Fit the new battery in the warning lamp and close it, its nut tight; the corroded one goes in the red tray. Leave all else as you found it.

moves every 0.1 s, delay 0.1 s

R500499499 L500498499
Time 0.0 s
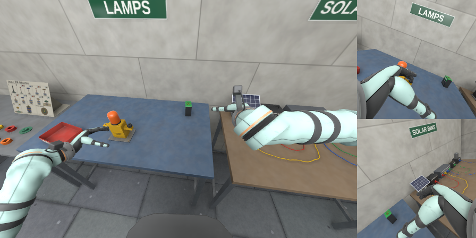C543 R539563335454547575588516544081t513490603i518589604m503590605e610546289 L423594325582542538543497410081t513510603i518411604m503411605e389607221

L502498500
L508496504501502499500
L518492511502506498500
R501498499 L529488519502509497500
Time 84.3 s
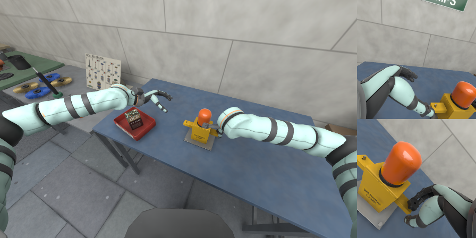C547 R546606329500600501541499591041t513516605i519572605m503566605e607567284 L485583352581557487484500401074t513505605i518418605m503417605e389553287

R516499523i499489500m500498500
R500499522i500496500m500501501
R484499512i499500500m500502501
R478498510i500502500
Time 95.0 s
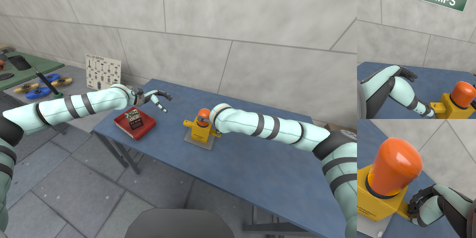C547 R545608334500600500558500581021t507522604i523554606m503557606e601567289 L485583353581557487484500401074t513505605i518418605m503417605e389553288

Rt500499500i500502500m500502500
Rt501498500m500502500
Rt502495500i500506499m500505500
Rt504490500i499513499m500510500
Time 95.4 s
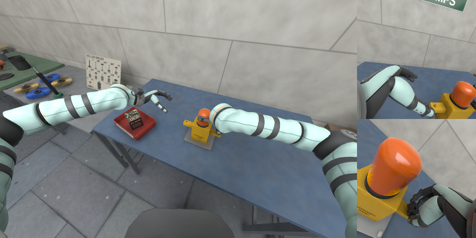C547 R545608334500600500559500581026t507520604i523557606m503560606e601566289 L485583353581557487484500401074t513505605i518418605m503417605e389553288

Rt504491500i496513499
Rt504494500i496507499m501505499
Ri496501500
hold
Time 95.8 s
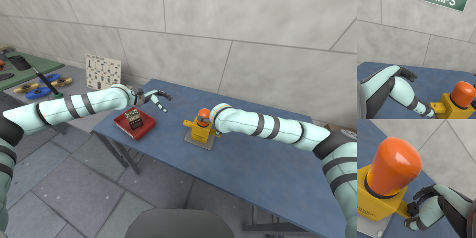C547 R545608334500600500559500581046t511511604i520570605m503569606e601566289 L485583353581557487484500401074t513505605i518418605m503417605e389553288

hold
hold
R500496499
R501486499
R503476499501500501500e503489501
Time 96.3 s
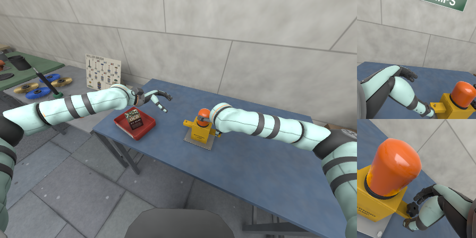C547 R545606334500600500559500581047t512510604i518569605m504569605e601566289 L485583353581557487484500401074t513505605i518418605m503417605e389553288

R511473501504501505500
R520475503508501510500
R526482503510501513500
R529488504511502514500
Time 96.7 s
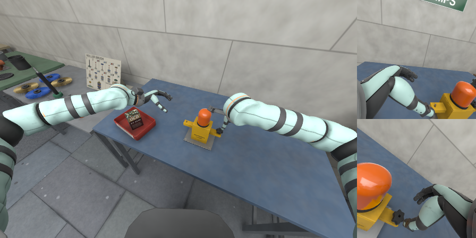C547 R551596335489599508560500580047t512510604i518569605m504569605e608563285 L485583353581557487484500401074t513505605i518418605m503417605e389553288

R529490505511502514500
R528491505511501514500
R527491505511501513500
R526491504511502513500
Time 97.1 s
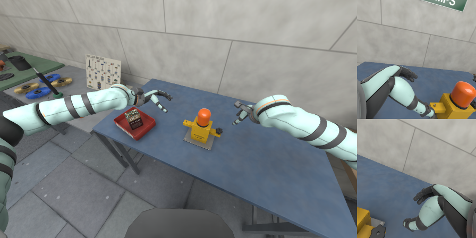C547 R563592339468592524562500579047t512510604i518569605m504569605e621565268 L485583353581557487484500401074t513505605i518418605m503417605e389553288

R522492503510502511500
R516494503507501508500
R508496501504500504500
hold
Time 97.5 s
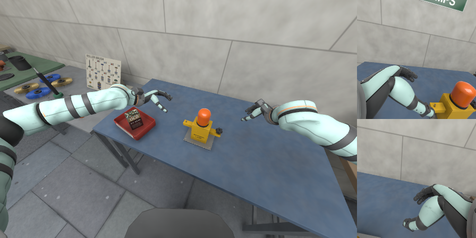C547 R571589341456582536563500578047t512510604i518569605m504569605e627565255 L485583353581557487484500401074t513505605i518418605m503417605e389553289

R499499500
hold
hold
hold
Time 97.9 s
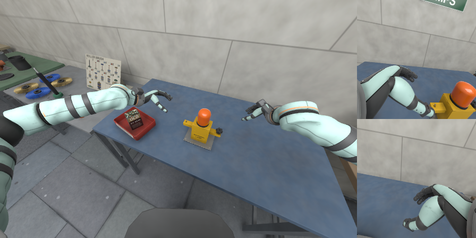C547 R571589341456582536563499578047t512510604i518569605m504569605e628565254 L485583353581557487484500401074t513505605i518418605m503417605e389553289

hold
hold
hold
hold
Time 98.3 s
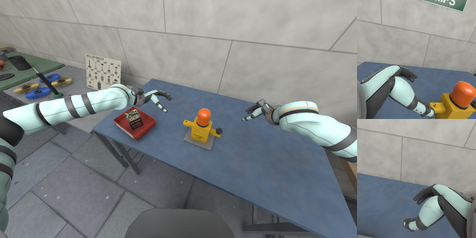C547 R571589341456582536563499578047t512510604i518569605m504569605e628565254 L485583353581557487484500401074t513505605i518418605m503417605e389553289

hold
hold
hold
hold
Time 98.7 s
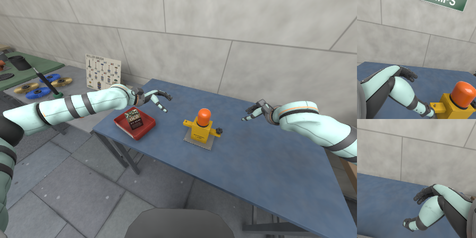C547 R571589341456582536563499578047t512510604i518569605m504569605e628565254 L485583353581557487484500401074t513505605i518418605m503417605e389553289

done
